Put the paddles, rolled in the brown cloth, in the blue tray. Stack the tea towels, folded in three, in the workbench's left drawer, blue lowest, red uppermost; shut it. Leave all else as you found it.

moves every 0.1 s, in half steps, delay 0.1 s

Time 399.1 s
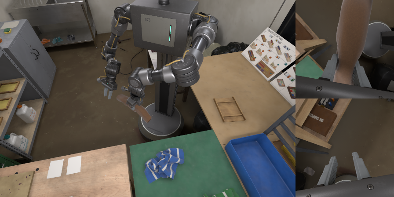C551 R417719436469588463423500564034e413689527 L471703400485598514567500575031e535608375

B500500493
B500500494
B500500495
B500500496
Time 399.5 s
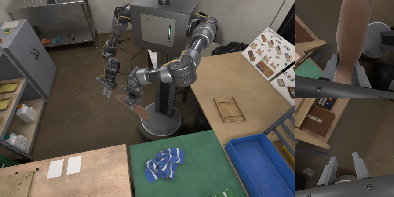C551 R416719438468588463425500566034e413689530 L469703401485598514568500573031e532608374

hold
B500500499
hold
B501500502
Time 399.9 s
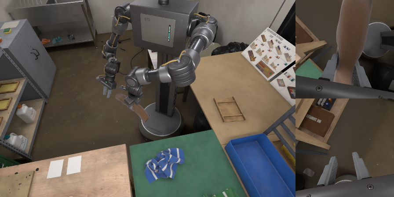C551 R415719439468588464425500566034e413689530 L469703402485598514568500573031e531608374

B503500506
B504500509
B505500511
B506500512
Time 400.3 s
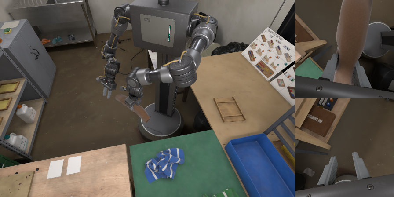C551 R416719435469588463423500564034e412689526 L470703399485598514567500574031e534608373

B507500513
B508500515
R500500500 B509500517
B509500517
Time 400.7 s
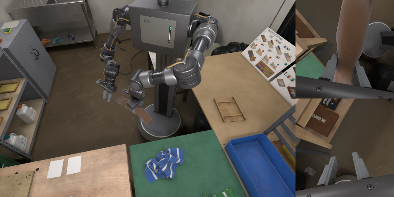C551 R418719428470588462421500561034e410689520 L473703395485598513564500577031e537608371

B509500517
B508500516
B508500516
B508500515
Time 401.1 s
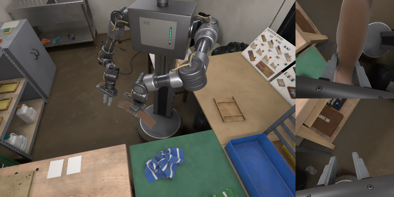C551 R420719419472588460418500557034e408689511 L477703388484598512560500580031e542608369

B507500514
B506500512
B505500510
B504500508
